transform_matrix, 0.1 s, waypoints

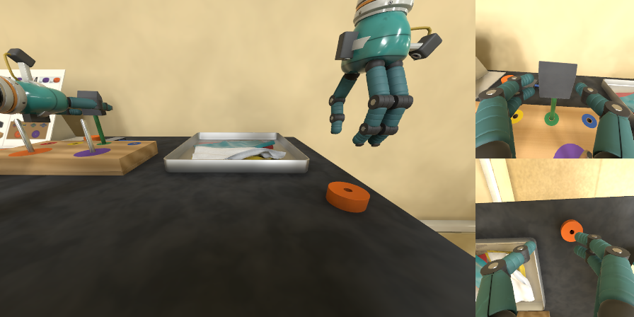R 457 -188 111, 1 1 -100, -100 0 -1, 61, tips 0 -39 146, 12 39 147, -12 39 147. L 623 384 140, 99 1 -16, 1 -100 0, 64, tips 0 42 146, 12 -40 147, -12 -40 147. Base. Head 0 20. Camera 192 0 157, 94 0 -34, 0 -100 0
right matrix: -0.003 -1.000 0.010 0.457 -1.000 0.003 0.008 -0.188 -0.008 -0.010 -1.000 0.111; gripper: 0.061; thumb: 0.000 -0.039 0.146; index: 0.012 0.039 0.147; middle: -0.012 0.039 0.147
left matrix: 0.159 0.006 0.987 0.623 0.006 -1.000 0.006 0.384 0.987 0.005 -0.159 0.140; gripper: 0.064; thumb: 0.000 0.042 0.146; index: 0.012 -0.040 0.147; middle: -0.012 -0.040 0.147
base: 0.000 0.000 0.000
head: 0.001 0.350

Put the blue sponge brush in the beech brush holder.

right matrix: -0.002 -1.000 0.010 0.457 -1.000 0.002 0.008 -0.188 -0.008 -0.010 -1.000 0.110
left matrix: 0.164 0.007 0.986 0.619 0.014 -1.000 0.005 0.384 0.986 0.013 -0.164 0.142; gripper: 0.067; thumb: 0.000 0.044 0.146; index: 0.012 -0.042 0.147; middle: -0.012 -0.041 0.147
head: 0.003 0.354
